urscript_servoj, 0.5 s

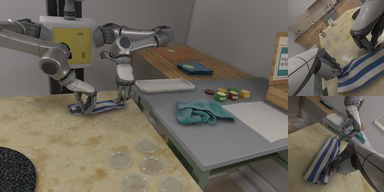R joints 92 55 -85 99 116 -46 -24, 657 -74 782, 0 0 -100, 18 98 0, 0, tips 18 46 135, 26 53 135, 6 51 135, -11 52 131. L joints 89 55 -82 119 58 -71 82, 657 84 812, 0 0 -100, -99 15 0, 0, tips 18 -46 134, 28 -54 135, 6 -50 134, -11 -51 131. Torso joints 465. Base. Camera 1417 -284 1245, -76 48 -44, 48 87 13
servoj([1.6104, 0.9531, -1.4779, 1.7363, 2.0160, -0.8055, -0.4274]) # right
rq_move(255) # right
set_thumb([0.018, 0.046, 0.135]) # right
set_index([0.026, 0.053, 0.135]) # right
set_middle([0.006, 0.051, 0.135]) # right
set_ring([-0.011, 0.052, 0.131]) # right
servoj([1.5603, 0.9563, -1.4361, 2.0738, 1.0109, -1.2478, 1.4382]) # left
rq_move(255) # left
set_thumb([0.018, -0.046, 0.134]) # left
set_index([0.028, -0.054, 0.135]) # left
set_middle([0.006, -0.050, 0.134]) # left
set_ring([-0.011, -0.051, 0.131]) # left
set_torso([0.465])
set_base([0.000, 0.000, 0.0000])

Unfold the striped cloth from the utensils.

servoj([1.6365, 0.9856, -1.4508, 1.7634, 2.0343, -0.8409, -0.4078]) # right
rq_move(254) # right
set_thumb([0.019, 0.056, 0.130]) # right
set_index([0.023, 0.048, 0.133]) # right
set_middle([0.006, 0.050, 0.134]) # right
set_ring([-0.011, 0.054, 0.131]) # right
servoj([1.5766, 0.9694, -1.4220, 2.0946, 1.0358, -1.2648, 1.4396]) # left
set_thumb([0.020, -0.065, 0.126]) # left
set_index([0.022, -0.041, 0.130]) # left
set_middle([0.006, -0.047, 0.132]) # left
set_ring([-0.011, -0.052, 0.131]) # left
set_base([0.000, 0.000, -0.0002])
